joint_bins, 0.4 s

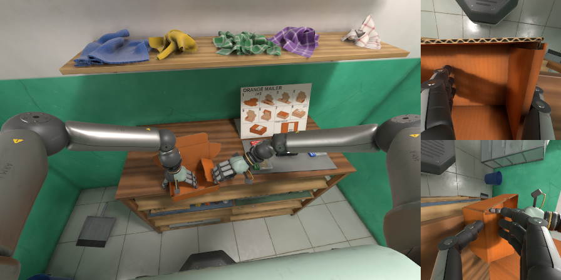R joints 84 49 -123 99 -16 32 45, 457 -86 882, -14 80 -58, -12 57 82, 27, tips 0 -22 144, 23 26 146, 0 22 146, -23 21 146. L joints 87 21 -118 97 -61 -7 78, 480 97 816, 1 0 -100, -5 100 0, 126, tips 0 76 145, 23 -76 146, 0 -75 146, -23 -75 146. Torso joints 781. Base. Head -7 48. Camera 132 -9 1506, 66 -8 -74, -12 -99 0

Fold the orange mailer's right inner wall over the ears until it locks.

126 123 133 118 128 129 131 45 128 128 128 128 127 128 128 128 128 128 127 128 128 128 128 128 128 128 128 236 128 127 128 128 129 128 128 128 128 128 129 128 128 128 128 128 128 128
